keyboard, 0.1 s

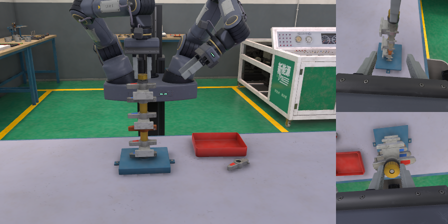R -84 215 984, 0 100 0, -100 0 -6, 31. L 56 210 997, -77 64 -6, -9 0 100, 62. Base. Camera 548, 0 33 94, 100 0 0

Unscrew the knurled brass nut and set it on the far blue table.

R> e10 z11
